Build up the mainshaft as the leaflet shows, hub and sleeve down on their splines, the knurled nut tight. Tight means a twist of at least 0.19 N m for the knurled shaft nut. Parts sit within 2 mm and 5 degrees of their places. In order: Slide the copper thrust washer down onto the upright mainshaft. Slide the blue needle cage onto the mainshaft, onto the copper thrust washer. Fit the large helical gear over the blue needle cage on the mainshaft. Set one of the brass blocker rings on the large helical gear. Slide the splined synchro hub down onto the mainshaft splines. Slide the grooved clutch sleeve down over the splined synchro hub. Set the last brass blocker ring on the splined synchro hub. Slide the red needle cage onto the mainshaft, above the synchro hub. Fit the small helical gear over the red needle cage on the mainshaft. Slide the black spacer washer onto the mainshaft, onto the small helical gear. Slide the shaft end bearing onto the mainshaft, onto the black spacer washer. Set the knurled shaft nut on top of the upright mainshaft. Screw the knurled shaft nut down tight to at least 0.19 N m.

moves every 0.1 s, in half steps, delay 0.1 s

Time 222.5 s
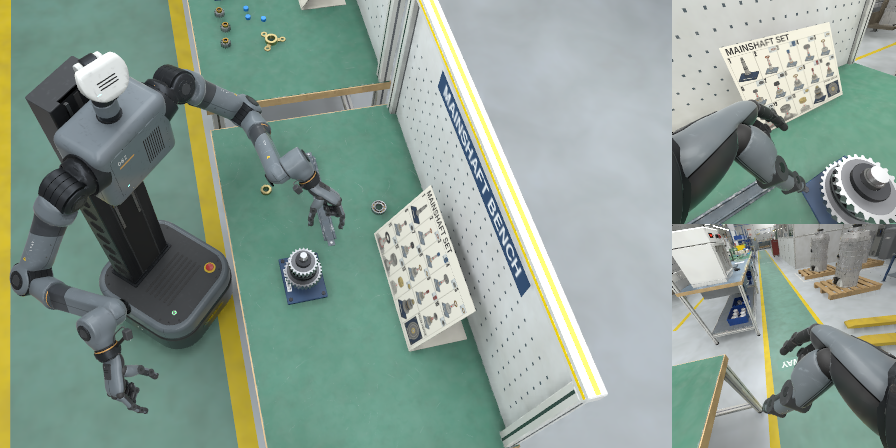C561 R402916357566575489476507403048t517502624i528590625m506544575r487540566e312920436 L519930495498587451400495495050t517499624i528410625m506456575r487460567e448919589

L562518576495472498500t500492500i499509500m500500498r500500499e486502521
L560524576497472499500t500499500i500501500m500500499r500500501e487502518
L560528576497472499500t500493500i499506500r500500499e489504513
L558534573496472497500t500502500i500496500m500500501r500500501e489504508
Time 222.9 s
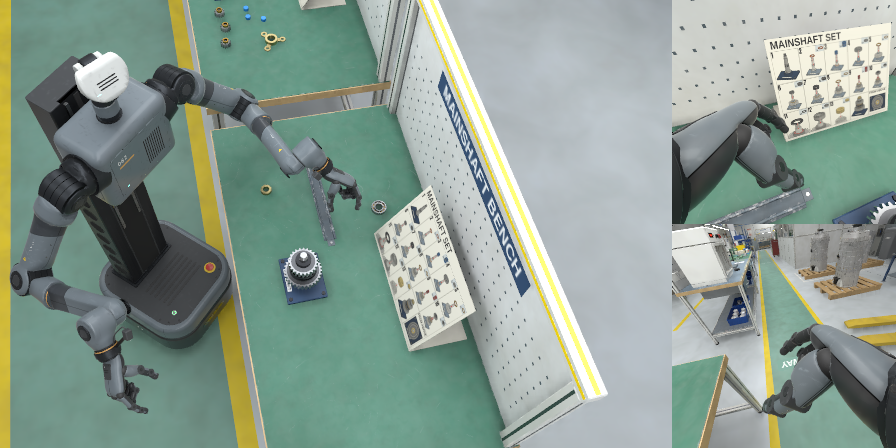C561 R402916357566575489476507403048t517502624i528590625m506544575r487540566e312920436 L533934512509585449403495474042t517495624i527415625m506456574r487460566e445919595

L556540569496474497500
L555548568495476498500
L553556564495478498500
L550562562497478499500
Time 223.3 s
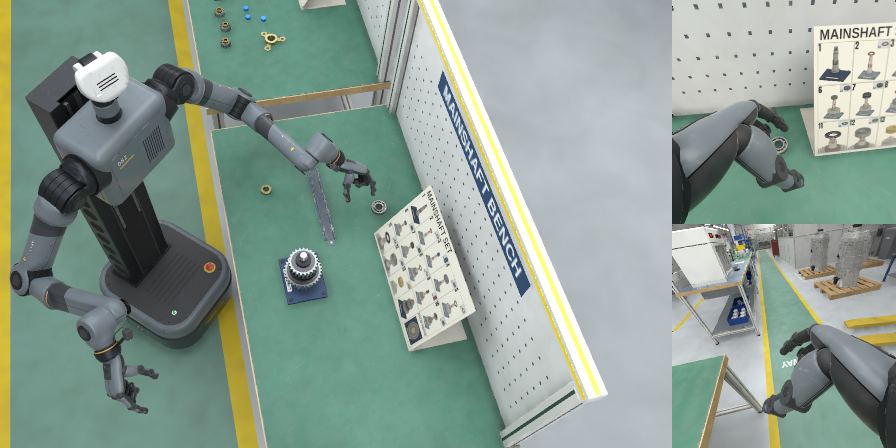C561 R402916357566575489476507403048t517502624i528590625m506544575r487540566e312920436 L546943528520583448410494457046t517496624i527411626m506456575r487460567e443920596

L543564554499482498500
L537562546499486498500
L526550531497492499500e503502494
L517532518499494498500e503500496
